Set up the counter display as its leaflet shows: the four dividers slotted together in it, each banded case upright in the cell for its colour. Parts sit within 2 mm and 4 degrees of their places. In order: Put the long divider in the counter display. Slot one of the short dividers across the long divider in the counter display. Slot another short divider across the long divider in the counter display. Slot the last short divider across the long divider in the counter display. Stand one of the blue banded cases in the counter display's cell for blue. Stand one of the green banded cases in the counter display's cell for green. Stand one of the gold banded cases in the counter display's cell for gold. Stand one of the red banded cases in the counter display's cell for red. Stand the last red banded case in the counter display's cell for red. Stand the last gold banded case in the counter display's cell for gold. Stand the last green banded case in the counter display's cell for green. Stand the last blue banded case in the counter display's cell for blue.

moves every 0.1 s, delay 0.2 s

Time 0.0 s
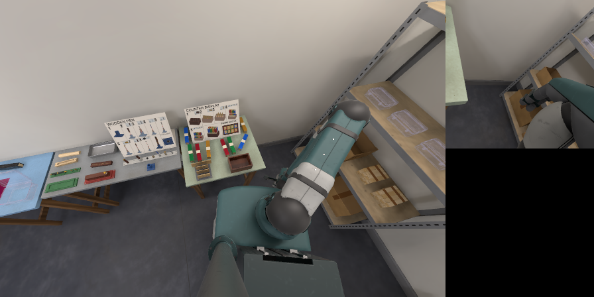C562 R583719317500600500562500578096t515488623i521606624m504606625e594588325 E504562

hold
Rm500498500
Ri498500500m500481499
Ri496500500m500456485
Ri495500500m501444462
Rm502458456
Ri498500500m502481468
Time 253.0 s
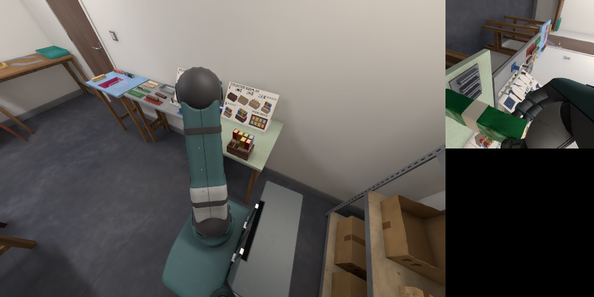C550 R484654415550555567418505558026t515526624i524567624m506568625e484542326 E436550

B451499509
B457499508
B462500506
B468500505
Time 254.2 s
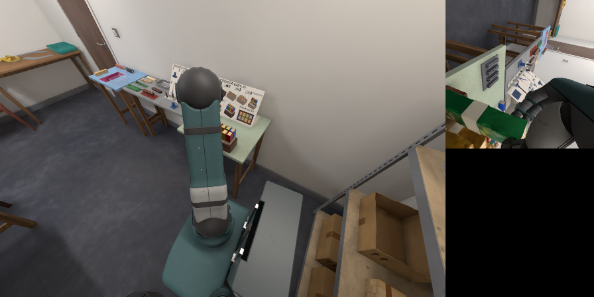C550 R484654415550555567418505557025t515527624i524567625m506568625e486542325 E436550

hold
B501500497
B506500487
B512500475
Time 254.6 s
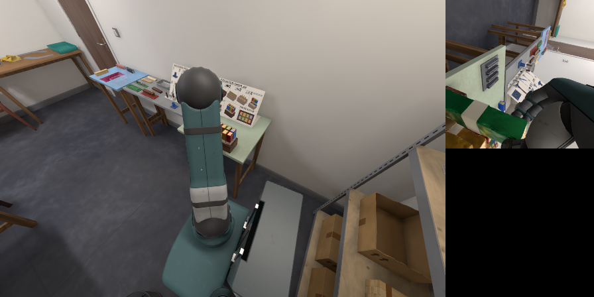C550 R484654415550555567418505558025t515527624i524567625m506568625e486542325 E436550

B514500471
B509500481
hold
hold
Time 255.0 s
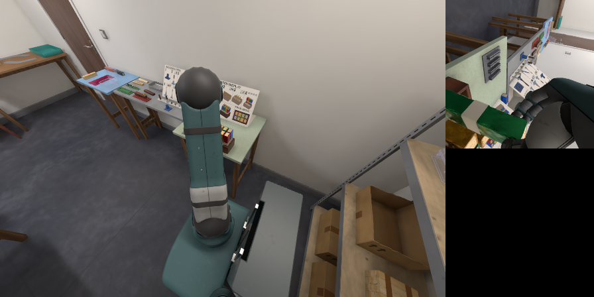C550 R484655415550555567418505558025t515527624i524567625m506568625e487542324 E436550

hold
hold
hold
hold
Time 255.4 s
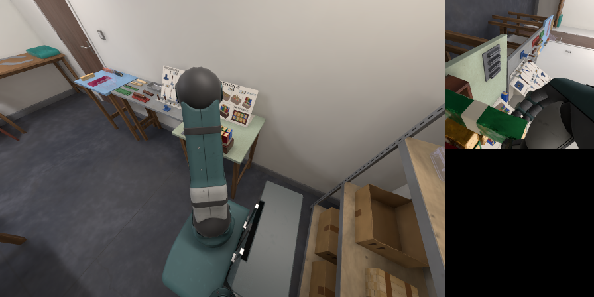C550 R484654415550555567418505558025t515527624i524567625m506568625e486542325 E436550

R492500492500498500500
R485500488500497501500
R488499501499498501500
R496500520499500501500
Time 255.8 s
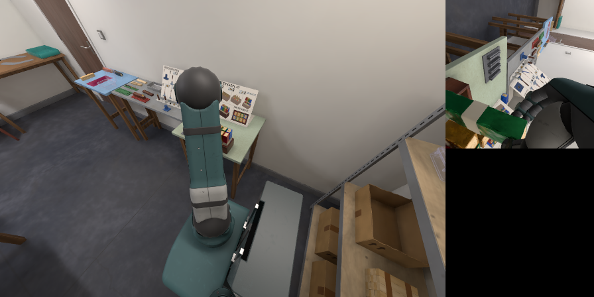C550 R481654412548555568417504556025t515527624i524567625m506568625e485542323 E436550

R505501535499502501500
R512501538499504501500i499493499m500492497
R515500532500504500500
R515501523500503500500
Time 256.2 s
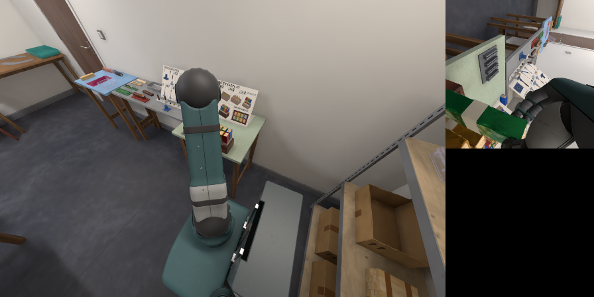C550 R481655422549557566418504557025t515527624i524567625m506568625e485544327 E436550

R511505514500502500500
R506508507
R502506502
R501502500501500500500
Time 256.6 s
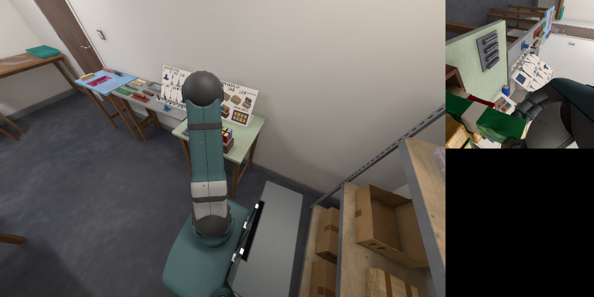C550 R487656430552557564421504561025t515527624i523567625m506568625e487548333 E436550

hold
hold
R499498501499501501500
R499496501498501502500
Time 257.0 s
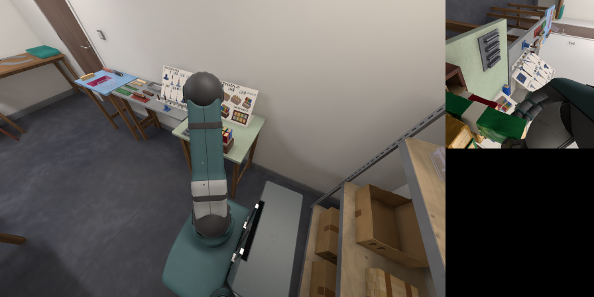C550 R487657431552556564421504561025t515527624i523567625m506568625e487549334 E436550

R499498500498501502500
R499502500
hold
Rt499514497
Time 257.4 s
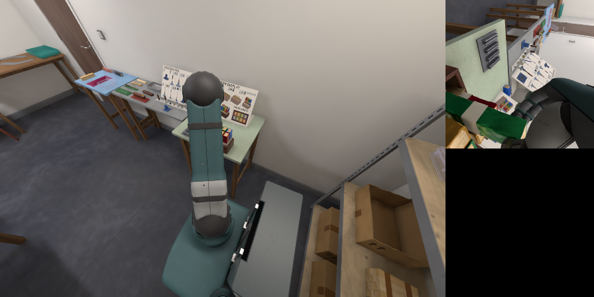C550 R487657431551559562421504562025t515527624i523567625m506568625e487548334 E436550

R500500500
hold
R500501500
R500503500
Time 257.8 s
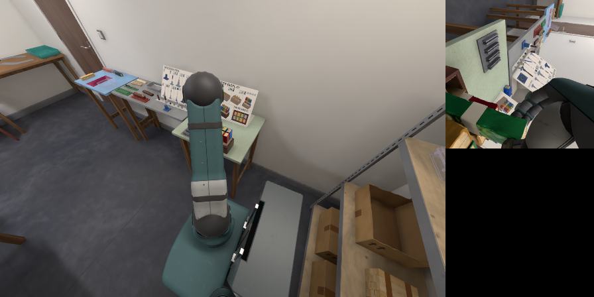C550 R487657431551559562421504562026t514526624i523566625m506568625e487549334 E436550

R500506500t501515496i499493498
R500508500
R500508500501500501500
R500508499
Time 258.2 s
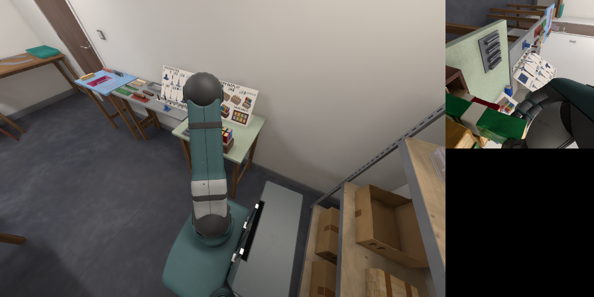C550 R487660431551559562421503562025t513526624i523566625m506568625e487550336 E436550

R500510499
R500509499499500500500t505514496
hold
hold
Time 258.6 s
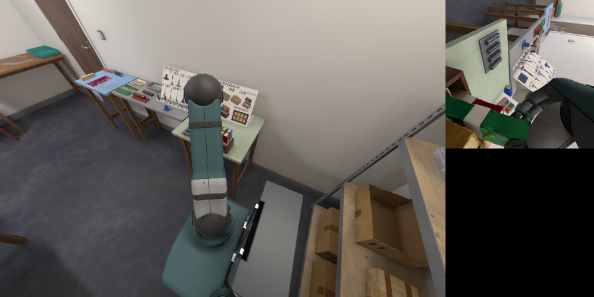C550 R486662431551559563422502562025t511527624i523566625m506567625e487551337 E436550

hold
R501495500
R501487500t506513497
R500485500
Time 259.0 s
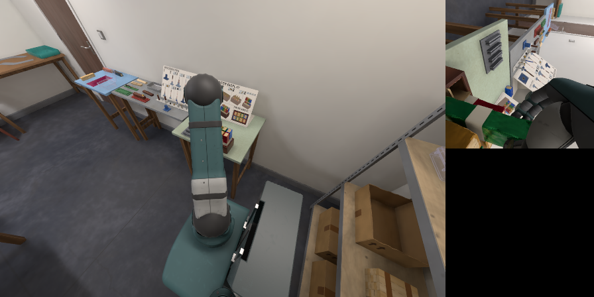C550 R486662431551559563422502562024t512527624i523566625m506567624e487551337 E436550

R500490499
R500496500t501515497i499492498m500494498
hold
hold
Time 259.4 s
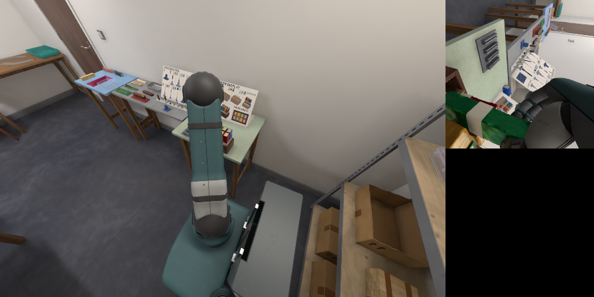C550 R486657431551559562422503562025t516526624i523567625m506566624e487549334 E436550

hold
R493500491500499501500
R487500483501498502500
R482499477502497502500t500515496
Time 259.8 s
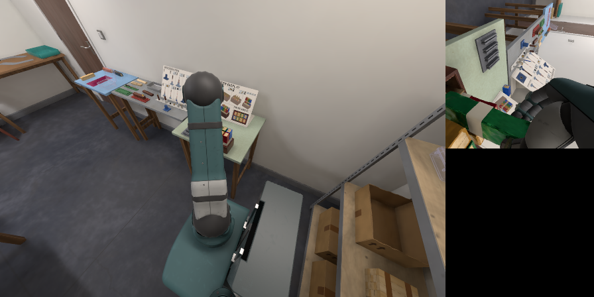C550 R486657430551559563421502562025t516526625i523567625m507566624e487548333 E436550

R482499477502497502500
R485499481501497502500
R489500486501498502500
R493500492
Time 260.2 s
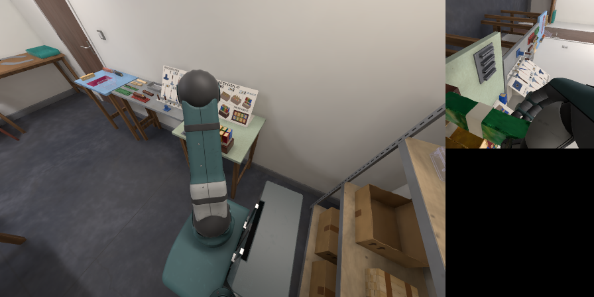C550 R479657421547559566419499559025t515527624i523567625m507566625e485545329 E436550

R497500497
hold
hold
B496500504
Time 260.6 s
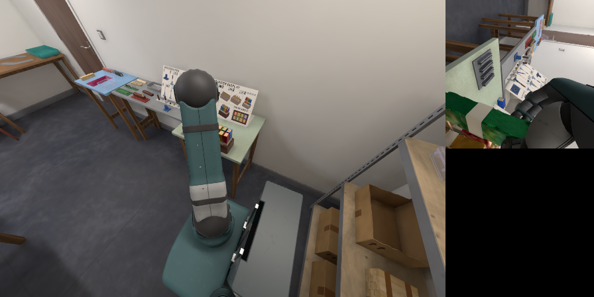C550 R477657419545559567418497558025t515527624i523567625m507566625e484545329 E436550

B483500513
B467499526
B454498538
R501499498 B450498541
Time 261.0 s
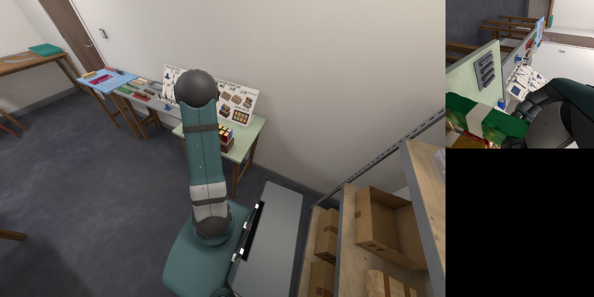C550 R478657419546559566419498558025t515527624i523567625m507566625e484545329 E436550

B454498536
B466499526
R499500501 B483500513
R499500501
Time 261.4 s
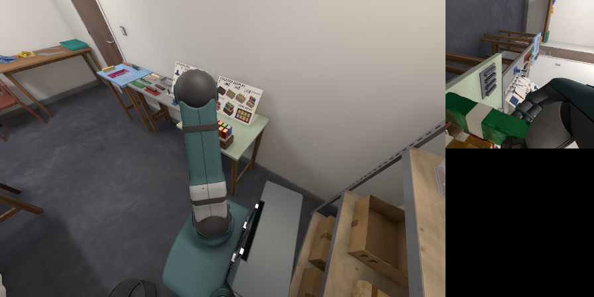C550 R476657419545559567418497558025t515527624i523567625m507566625e483545329 E436550

hold
hold
hold
hold
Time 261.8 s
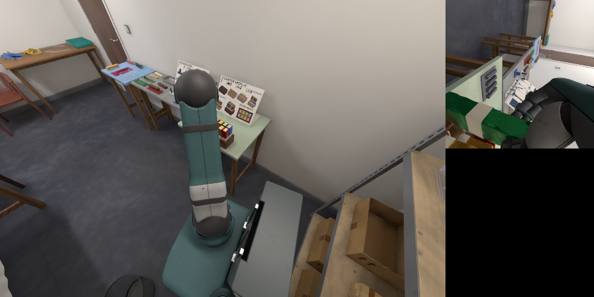C550 R477657419545559567418497558025t515527624i523567625m507566625e484545329 E436550

hold
R500500500
hold
hold
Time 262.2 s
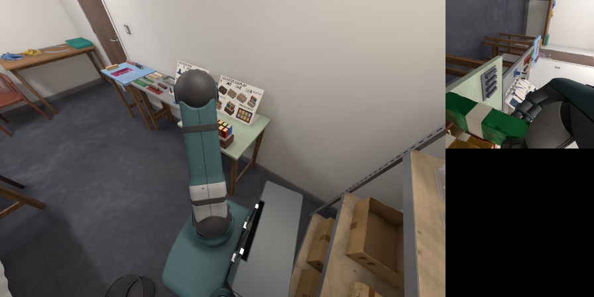C550 R477657419545559567418497558025t515527624i523567625m507566625e484545329 E436550

hold
R503499514500500499500
R506499530499501497500
R509500543499501496500
R511499547499501496500
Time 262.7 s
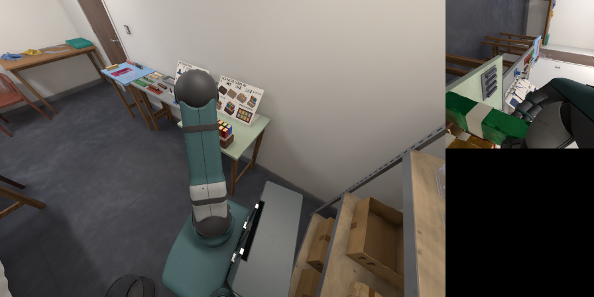C550 R478656423546559567419498558025t515527624i523567625m507566625e484547332 E436550

R514499541499502497500
R516501531499502498500
R514505519500502499500
R509508510500502500500
